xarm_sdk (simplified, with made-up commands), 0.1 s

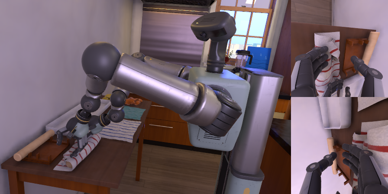R 651 -83 69, 86 0 -51, -51 0 -86, 13, tips 0 -16 145, 23 16 147, 0 15 146, -23 15 147. L 615 80 78, 43 -1 -90, 90 0 43, 59, tips 0 39 145, 23 -38 147, 0 -37 146, -23 -38 147. Base. Camera 210 829 545, 12 -96 -27, -99 -14 8
right.set_servo_cartesian([651.1, -82.6, 68.9, -120.9, -0.2, -90.0])
right.set_gripper_position(91)
right.move_thumb(0.0, -16.2, 145.0)
right.move_index(23.0, 15.7, 147.1)
right.move_middle(0.0, 15.0, 146.5)
right.move_ring(-23.0, 15.0, 146.7)
left.set_servo_cartesian([614.6, 79.9, 77.9, 154.6, 0.3, 89.7])
left.set_gripper_position(398)
left.move_thumb(0.0, 39.4, 144.8)
left.move_index(23.0, -37.5, 146.7)
left.move_middle(0.0, -37.4, 146.5)
left.move_ring(-23.0, -38.0, 146.5)
base.move(0.0, 0.0, 0.0)

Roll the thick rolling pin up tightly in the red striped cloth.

right.set_servo_cartesian([650.0, -83.0, 65.1, -120.5, -0.4, -90.0])
right.set_gripper_position(110)
right.move_thumb(0.0, -16.6, 145.1)
right.move_index(23.0, 16.0, 147.2)
right.move_middle(0.0, 16.6, 147.2)
right.move_ring(-23.0, 17.4, 147.0)
left.set_servo_cartesian([625.9, 80.4, 75.3, 154.6, 0.3, 89.7])
left.set_gripper_position(403)
left.move_thumb(0.0, 39.3, 144.8)
left.move_index(23.0, -38.1, 146.7)
left.move_middle(0.0, -37.7, 146.5)
left.move_ring(-23.0, -38.3, 146.6)
base.move(0.0, 0.1, 0.0)
